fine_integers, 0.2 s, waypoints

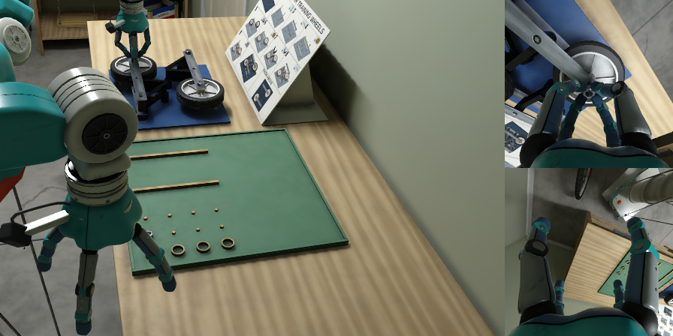R 460 -210 1175, -1 0 -100, -7 100 0, 126, tips 0 -73 123, 72 0 123, 0 72 123, -72 0 123. L 132 728 949, -1 1 -100, -89 -46 1, 13, tips 0 13 123, 13 0 122, 0 -13 123, -13 0 122. Base. Camera 666 -617 1677, -10 79 -61, 98 19 9
45982,-21042,117455,1093,-31343,40,12610,0,-7256,12322,7237,0,12328,0,7239,12327,-7237,0,12328,13207,72779,94928,26837,-16313,-213,1282,0,1318,12253,1309,0,12244,0,-1304,12258,-1324,0,12219,0,0,0

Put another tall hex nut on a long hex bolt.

45983,-21045,117457,1092,-31340,39,12610,0,-7253,12323,7235,0,12329,0,7235,12329,-7235,0,12329,13258,72783,94417,27044,-15958,-220,0,0,461,11838,-2,0,11519,0,93,11517,-29,0,11495,2,11,-3
